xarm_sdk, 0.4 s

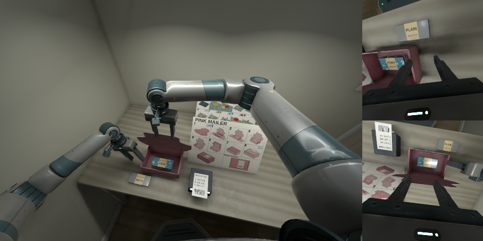R 526 41 278, 1 0 -100, 29 96 0, 70. L 523 224 72, -7 -26 -96, 27 92 -27, 70. Base. Camera 130 -6 807, 68 -6 -73, -9 -100 0
right.set_servo_cartesian([526.4, 40.7, 278.5, 179.9, 0.8, 163.4])
right.set_gripper_position(466)
left.set_servo_cartesian([523.3, 224.1, 72.2, -164.2, 0.3, 163.5])
left.set_gripper_position(465)
base.move(0.0, 0.0, 0.0)

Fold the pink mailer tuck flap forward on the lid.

right.set_servo_cartesian([506.0, 46.4, 217.2, 180.1, 0.0, 163.4])
right.set_gripper_position(467)
left.set_servo_cartesian([524.1, 225.0, 67.5, -164.8, -0.1, 163.4])
base.move(-0.1, 0.0, 0.0)
